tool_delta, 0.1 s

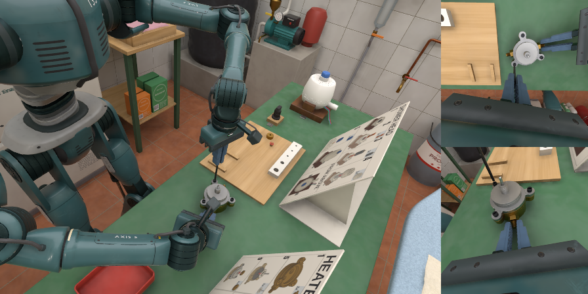R 44 634 398, 27 60 75, 94 0 -34, 11. L 56 516 504, -1 100 1, -76 0 -65, 4. Base. Camera 652, 8 68 73, 99 -12 0

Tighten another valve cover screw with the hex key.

R500500500500500500489 L499501500499500439496
